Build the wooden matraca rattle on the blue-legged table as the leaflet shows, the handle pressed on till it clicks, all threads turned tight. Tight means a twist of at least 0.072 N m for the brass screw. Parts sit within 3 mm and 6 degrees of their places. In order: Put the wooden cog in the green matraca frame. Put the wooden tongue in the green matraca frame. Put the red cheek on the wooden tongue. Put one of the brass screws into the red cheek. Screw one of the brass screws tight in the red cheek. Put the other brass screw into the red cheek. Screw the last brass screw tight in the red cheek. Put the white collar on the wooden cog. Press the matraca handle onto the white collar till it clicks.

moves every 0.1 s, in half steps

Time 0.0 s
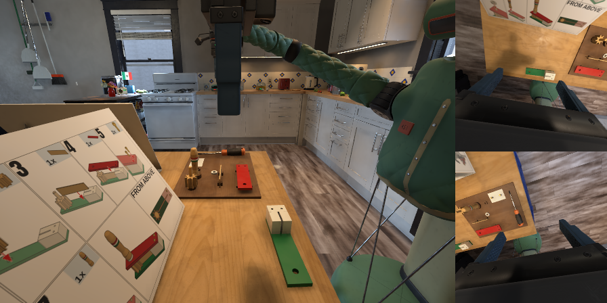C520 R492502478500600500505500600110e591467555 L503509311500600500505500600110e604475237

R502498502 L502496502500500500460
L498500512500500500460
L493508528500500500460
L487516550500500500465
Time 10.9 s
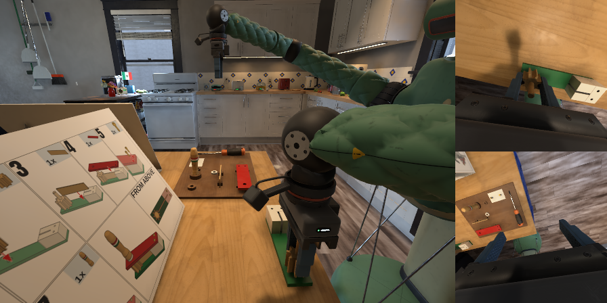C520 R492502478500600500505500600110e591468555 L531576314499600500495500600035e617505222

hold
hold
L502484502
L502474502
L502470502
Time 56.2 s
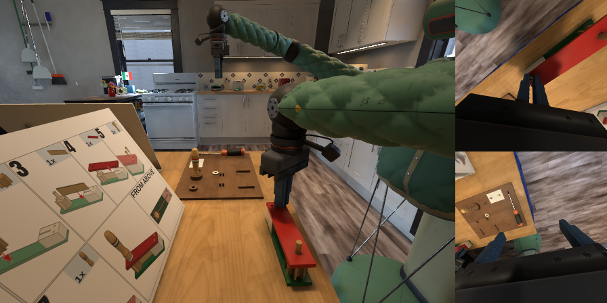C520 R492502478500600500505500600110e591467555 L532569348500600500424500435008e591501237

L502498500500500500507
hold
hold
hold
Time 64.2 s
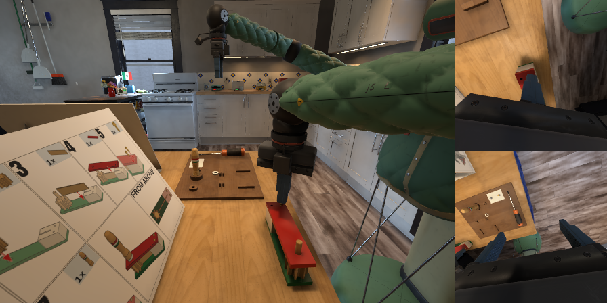C520 R492502478500600500505500600110e591468555 L532567347500600500589500455000e592495237

L502498502500386500500
L502496500500386500500e492488510
L502498500500386500500
L502496502500388500500e492486510
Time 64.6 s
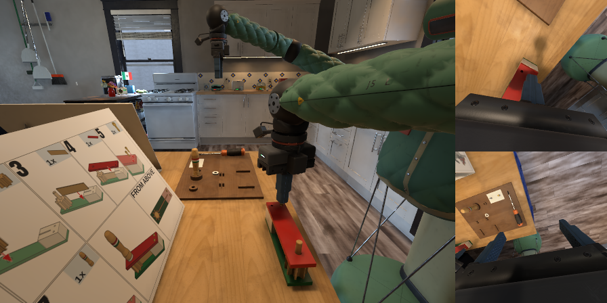C520 R492502478500600500505500600110e591467555 L532567348500600500590500544000e593492238

L502498502500386500500
L502496500500384500500e492486510
L502498500500386500500
L502498502500388500500e492488510
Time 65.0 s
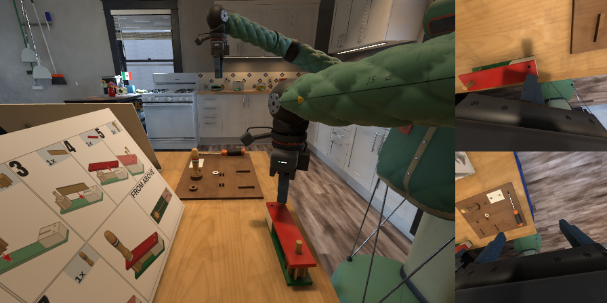C520 R492502478500600500505500600110e591467555 L532567347500600500527500596000e593490239

L502498502500388500500
L502496500500388500500e492488510
L502496500500388500500
L502496500500384500500e492486510
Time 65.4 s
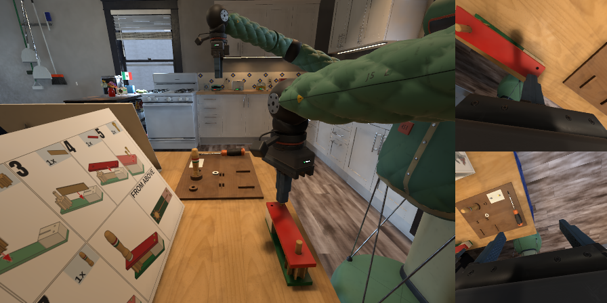C520 R492502478500600500505500600110e591467555 L532567348500600500457500590000e593487240

L502498500500388500500e494484510
L502498502500384502500
L502500502500386502500e492486512
L502502500500390500500
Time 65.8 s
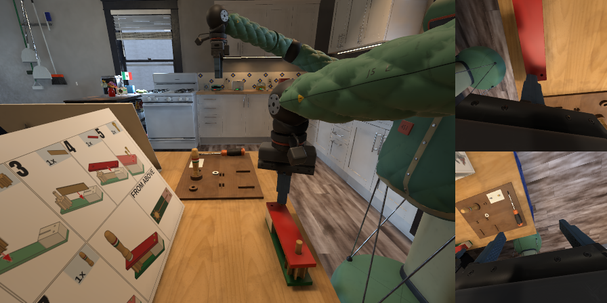C520 R492502478500600500505500600110e591468555 L532568348500600500402500521000e593484241

L502502500500418500500
L502504502500464500500
L502504502500524500500e488502506
L502504500500576500500
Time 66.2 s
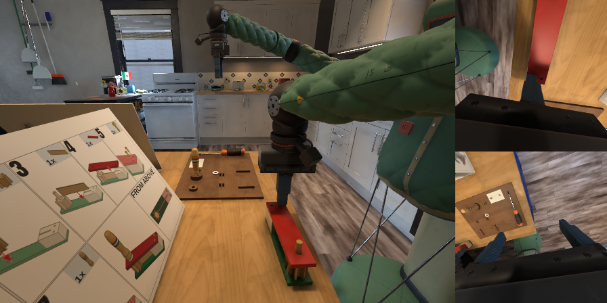C520 R492501478500600500505500600110e591467555 L532568348500600500400500510000e593483241

L502506500500606500500e488518502
L502506500500614500500
L502506500500616500500e488518502
L502506500500618500500
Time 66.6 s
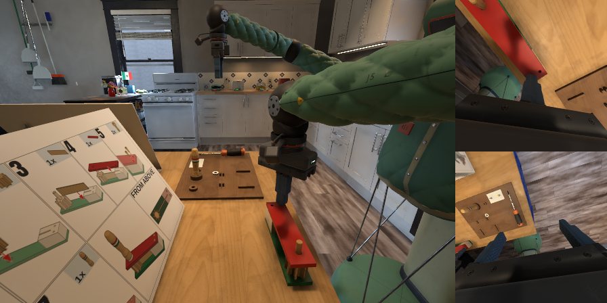C520 R492502478500600500505500600110e590468555 L532568348500600500430500571000e593486240

L502506500500618500500e488518502
L502506500500614500500
L502506500500614500500e488516504
L504506500498614500500
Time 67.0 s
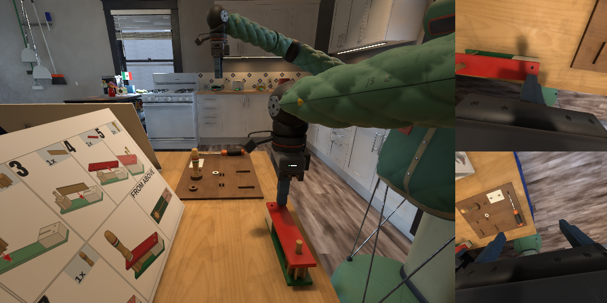C520 R492502478500600500505500600110e590467555 L532568348499600500516500599000e593489239

L504506500498618500500e488516504
L502506500500616498500
L502506500500616498500e488516504
L502506500500616500500
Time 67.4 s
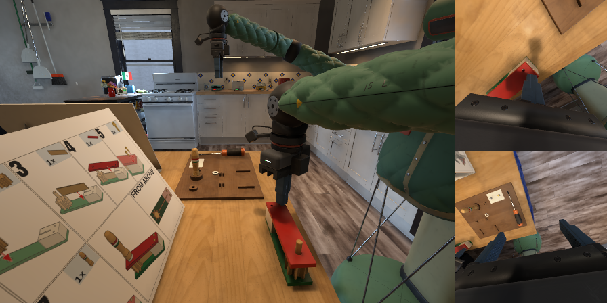C520 R492502478500600500505500600110e590468555 L532568348500600500578500563000e592491239

L502506500500614500500e488514504
L502506498500614500500
L502506498498616502500e490514502
L502506498498618502500
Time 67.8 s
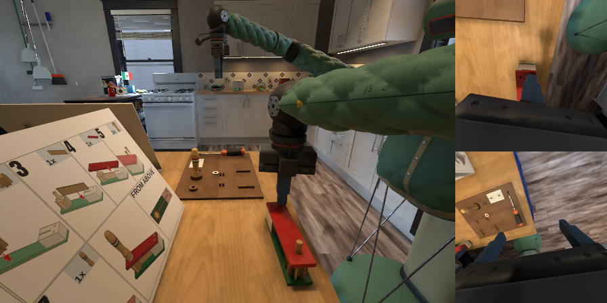C520 R492502478500600500505500600110e590468555 L532569348499600500597500476000e592494238

L502506498500616500500e490512504
L502506500500616500500
L502506500500616500500e490514504
L502506500500616500500
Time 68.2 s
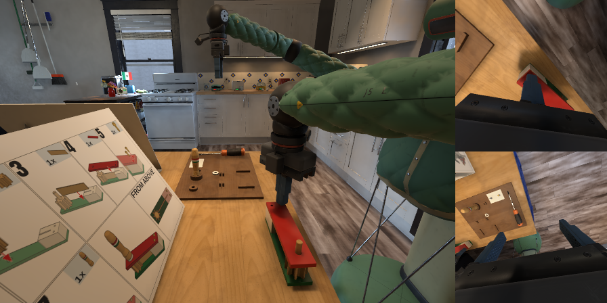C520 R492502478500600500505500600110e590468555 L532569348500600500548500412000e592496238

L502506500500616500500e490514504
L502506500500614500500
L502506500500614500500e490512504
L502506500500616500500
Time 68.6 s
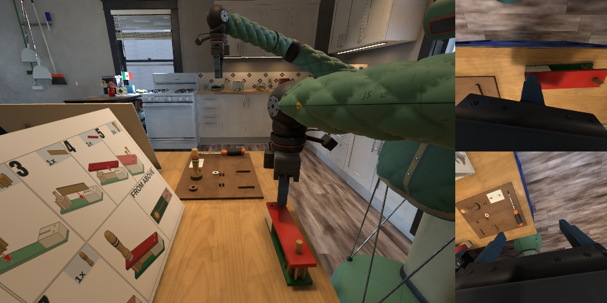C520 R492502478500600500505500600110e590468555 L532569348500600500479500402000e591498237

L502506500500616500500e490512504
L502506500500598500500
L502506500500554500500
hold
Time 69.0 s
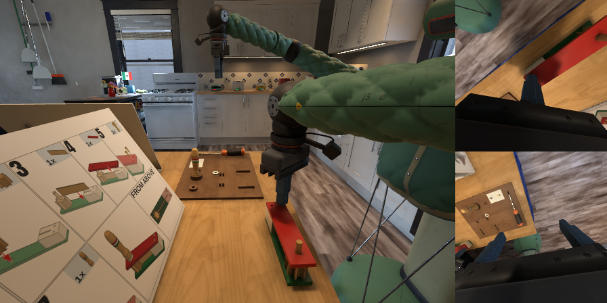C520 R492502478500600500505500600110e590468555 L532569348500600500425500434000e591499237

L502506500500504500500
hold
hold
L502498500
L502492500500492500500
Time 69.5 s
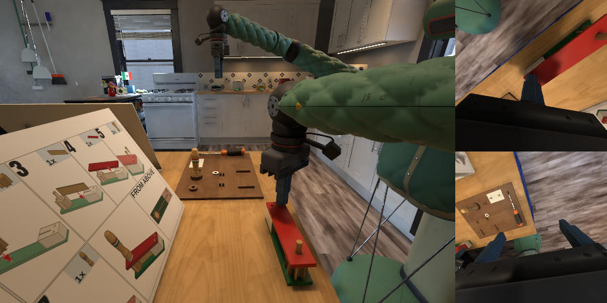C520 R492502478500600500505500600110e590468555 L532569348500600500424500435000e591499237

L502490500500454500500e494492506
L502492500500414502500e494488508
L502494502500392502500e492492508
L504496502500386500500e490494510
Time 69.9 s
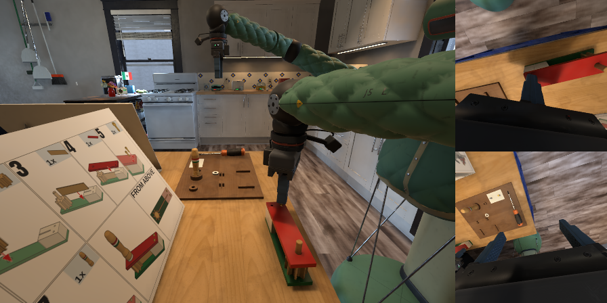C520 R492502478500600500505500600110e591467555 L532568347500600500457500410000e592497237

L502496502500386500500
L502498500500386500500e492492508
L502498500500386500500
L502496500500386500500e494488508
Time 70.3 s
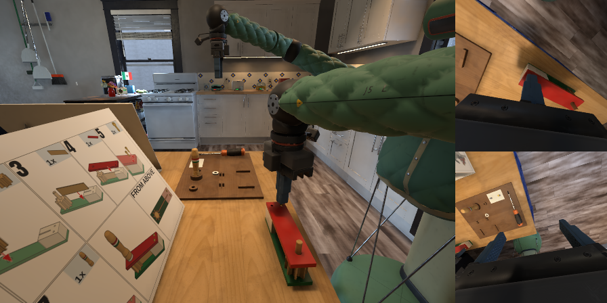C520 R492502478500600500505500600110e591467555 L532568348500600500537500407000e592496237

L502498500500386500500
L502498500500388500500e492488510
L502498502500386500500
L502496502500386502500e490490512
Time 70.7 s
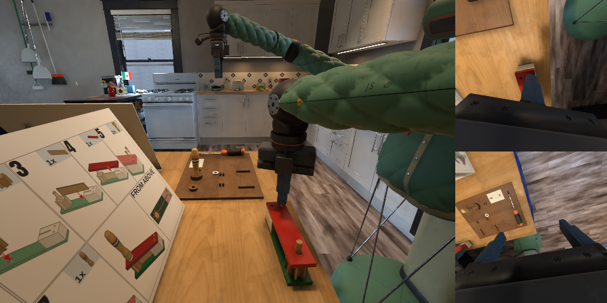C520 R492501478500600500505500600110e591467555 L532568348500600500597500474000e592493238

L502498500500386500500
L502496500500386500500e492488510
L502496500500386500500
L502496502500388500500e490486512
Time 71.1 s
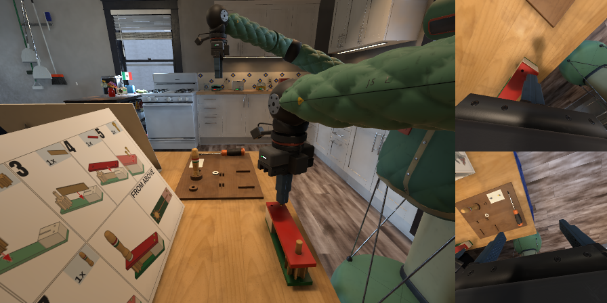C520 R492502478500600500505500600110e591467555 L532568347500600500590500544000e593491238

L502500502500386500500
L502496502500386500500e492486510
L502496500500386500500
L502496500500386500500e492486512
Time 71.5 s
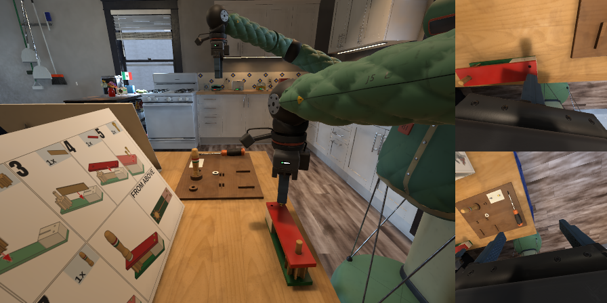C520 R492502478500600500505500600110e591467555 L532568348500600500528500596000e593488239

L502498500500386500500
L502496502500386500500e492486510
L502498500500386500500
L502498500500384502500e492484512
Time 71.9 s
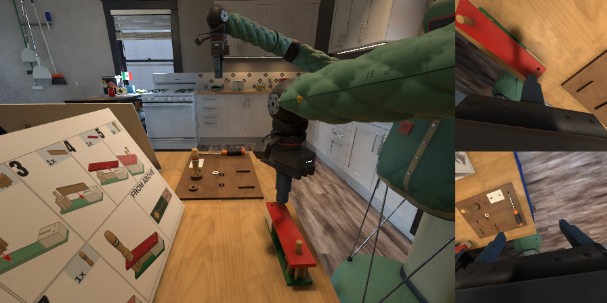C520 R492502478500600500505500600110e591467555 L532568348500600500440500580000e593485240

L502500500500386502500
L502500502500388500500e492484512
L502502502500388500500
L502502502500420500500e490488512
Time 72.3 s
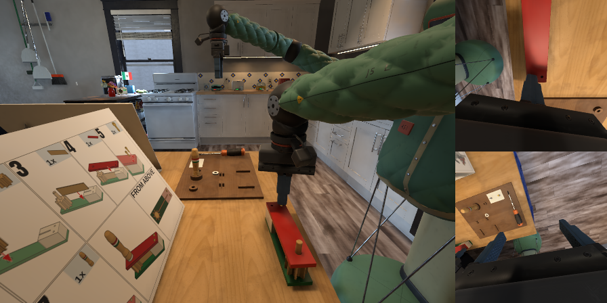C520 R492502478500600500505500600110e591468555 L532568348500600500401500511000e593482241

L502502500
L502504500500524500500
L502506500500576500500e488518502
L502506500500604500500
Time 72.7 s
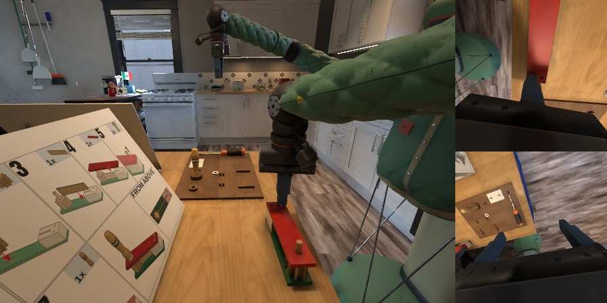C520 R492502478500600500505500600110e591467555 L532569348500600500402500520000e593482241

L502506500500614500500e488522500
L502506500500616500500
L502506500500616500500e488516502
L502506500500616500500
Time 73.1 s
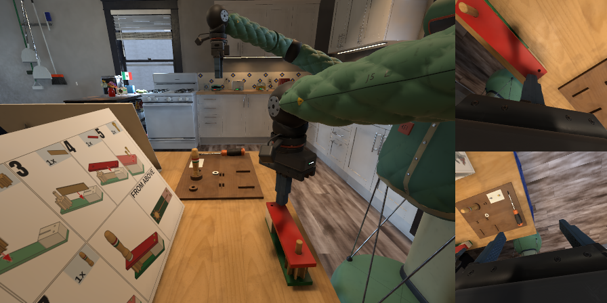C520 R492502478500600500505500600110e590468555 L532569348500600500439500579000e593486240

L502506500500614500500e488518502
L502506500500616500500
L502506500498618500500e486518504
L502506500498616500500
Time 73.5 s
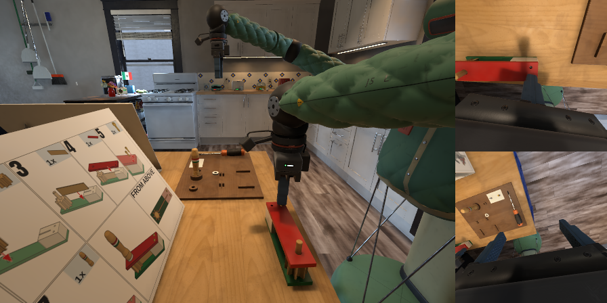C520 R492502478500600500505500600110e590468555 L532569348500600500516500599000e592489239

L502508500500614500500e488516504
L502508500500618500500e488516504
L502508500500618500500e488516504
L502508500500616500500e488518504
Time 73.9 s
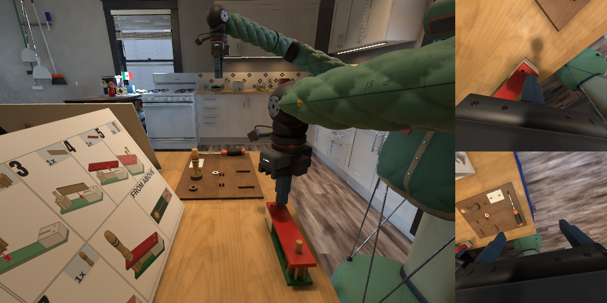C520 R492502478500600500505500600110e590467555 L532569348500600500589500546000e592491239

L502508500500616500500e488518504
L502508500498618500500e488516502
L502508500498614500500e488516502
L502508500500616500500e490518502
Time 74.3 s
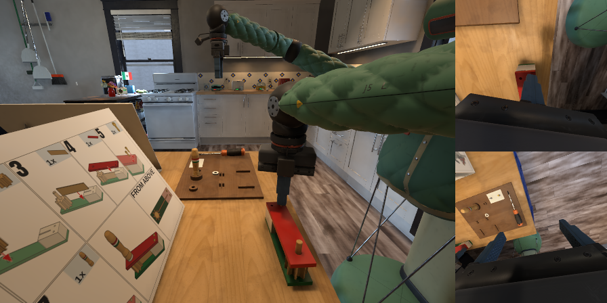C520 R492502478500600500505500600110e590467555 L532569348500600500594500466000e592493238

L502508500500616500500e490518502
L502508498500616500500e492516500
L502508498500614500500e490516502
L502508500500614500500e490516502
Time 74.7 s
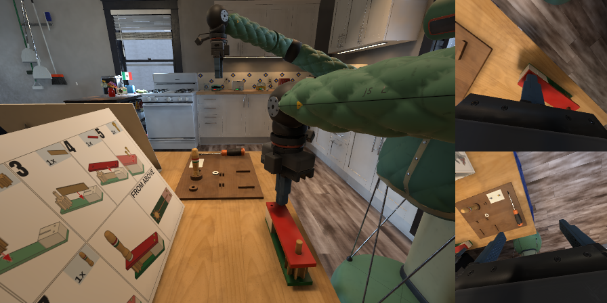C520 R492502478500600500505500600110e590467555 L532569348500600500539500408000e592495238

L502508500500616500500e490516502
L502508500500618500500e488516506
L502508500500616500500e490518502
L502508500500616500500e490518502
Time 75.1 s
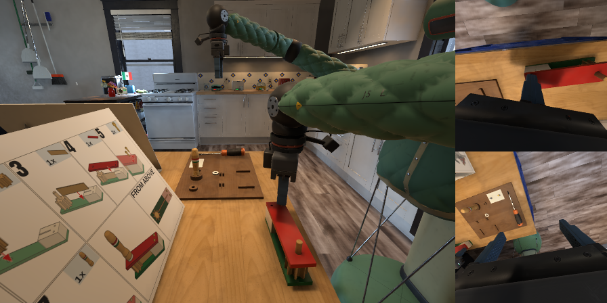C520 R492502478500600500505500600110e590468555 L532569348500600500459500409000e591497237

L502508500500596500500e490512504
L502508500500554500500
hold
hold
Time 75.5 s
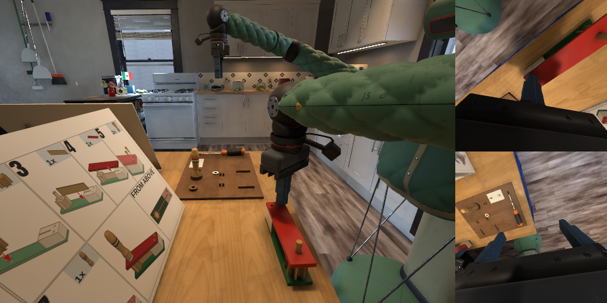C520 R492502478500600500505500600110e590467555 L532569348500600500424500435000e591498237

L502498500
L502490500500492500500
L502490500500454500500
L504492500500414502500e494492508
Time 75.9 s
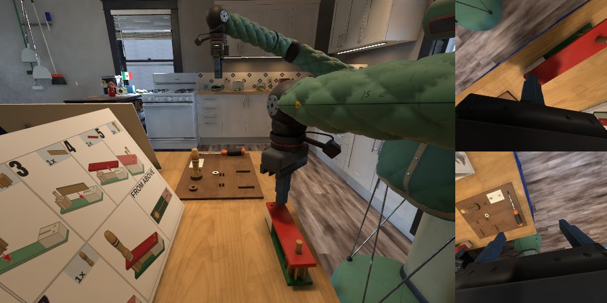C520 R492502478500600500505500600110e591467555 L532568348500600500428500431000e591498237

L504496500500392502500e494488508
L502494502500388500500
L502496502500384500500e492492506
L502498500500386500500
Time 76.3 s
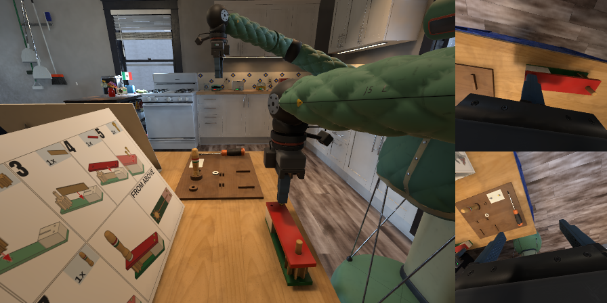C520 R492502478500600500505500600110e591467555 L532568348500600500507500400000e592496237

L502498500500386500500e492490510
L502498500500386500500
L502496500500386500500e492488510
L502496500500386500500
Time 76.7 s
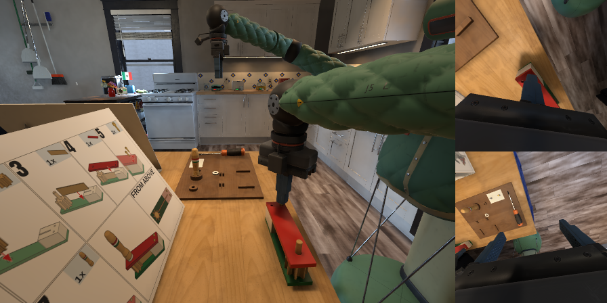C520 R492502478500600500505500600110e591467555 L532568348500600500572500430000e592494238

L502496502500388500500e490488512
L502500502500386500500
L502498502500386500500e492488510
L502496500500386500500
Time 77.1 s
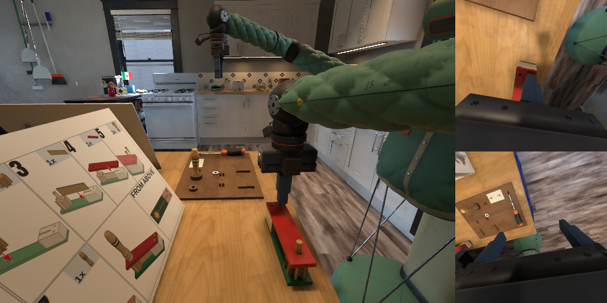C520 R492502478500600500505500600110e591468555 L532568348500600500599500515000e593491238

L502496500500386500500e492486510
L502498500500386500500
L502496502500386500500e490486512
L502498502500386500500
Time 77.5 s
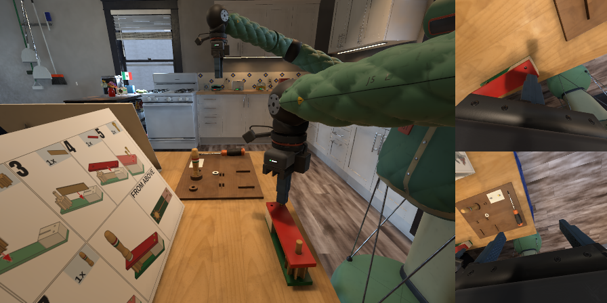C520 R492502478500600500505500600110e591467555 L532568348500600500556500583000e593488239

L502498502500386500500e492486512
L502498500500388500500
L502496500500386500500e494484510
L502496500500388500500
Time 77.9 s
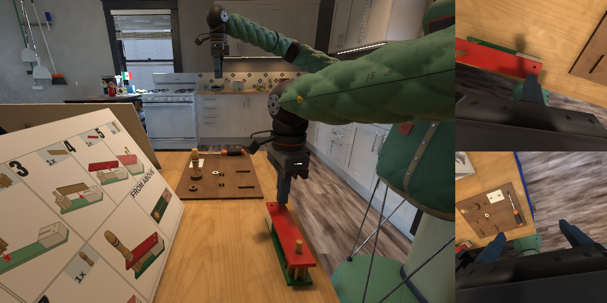C520 R492502478500600500505500600110e591468555 L532568348500600500478500597000e593486240

L502496500500384500500e492484512
L502498500500386500500
L502498502500388502500e492484512
L502502502500386502500
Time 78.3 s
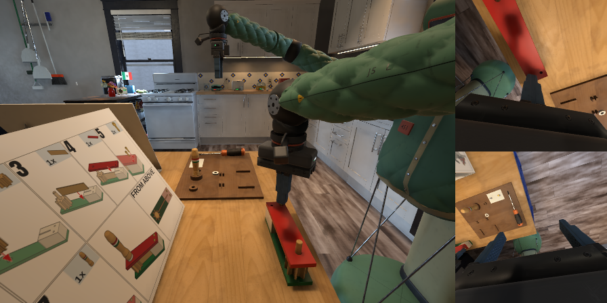C520 R492502478500600500505500600110e591467555 L532568347500600500413500549000e594482241

L502500502500386500500e490482514
L502502500500420500500
L502502500500466500500
L502504500500524500500
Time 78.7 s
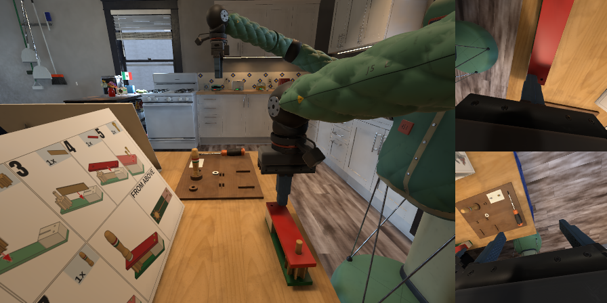C520 R492502478500600500505500600110e591467555 L532569348500600500400500495000e593480242

L502504500500576500500e488516502
L502506500500606500500
L502506500500616500500e486520504
L502506500500618500500
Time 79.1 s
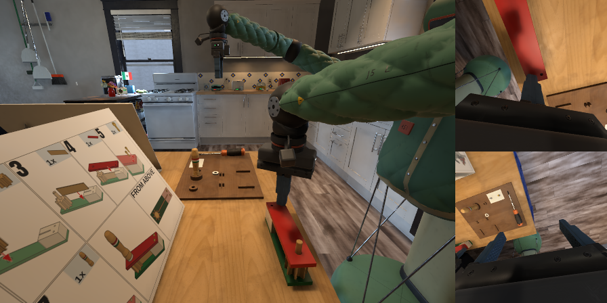C520 R492502478500600500505500600110e591467555 L532569348500600500417500556000e593483241

L502506500500616500500e486520504
L502506500500616500500
L504506500500618500500e486518506
L504506500498616500500
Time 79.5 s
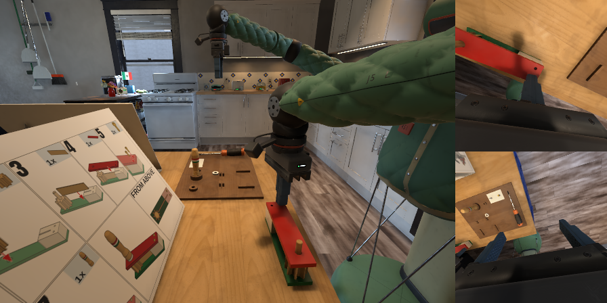C520 R492502478500600500505500600110e590468555 L532569348499600500485499599000e593486240

L504506500498616500500e486518504
L504506500500618498500
L504506500500616498500e488518502
L504506500500616500500
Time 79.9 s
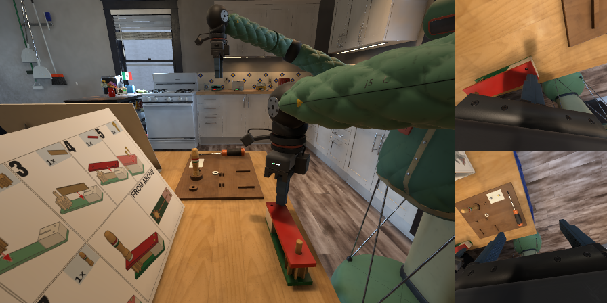C520 R492502478500600500505500600110e591467555 L532569348500600500562500578000e592489239

L504506500498616500500e488516502
L504506498498618500500e488514504
L502506498498614500500
L502506498500618500500e490518502
